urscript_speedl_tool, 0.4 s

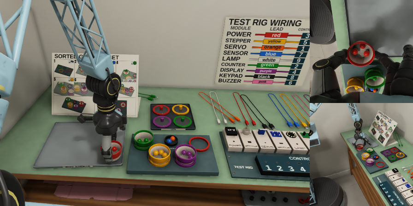R -157 621 645, -1 100 1, 2 -1 100, 69, tips 0 -49 176, 30 118 162, 0 43 178, -30 115 166. Camera 679, 1 54 84, 100 -1 0

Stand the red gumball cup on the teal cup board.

speedl(in_tool([-0.131, 0.027, -0.142, 0.00, 0.00, 0.00]), a=5)
rq_move(165)
set_thumb([0.000, 0.004, 0.000])
set_index([0.000, -0.025, 0.017])
set_middle([0.000, -0.007, -0.003])
set_ring([0.000, -0.013, 0.008])
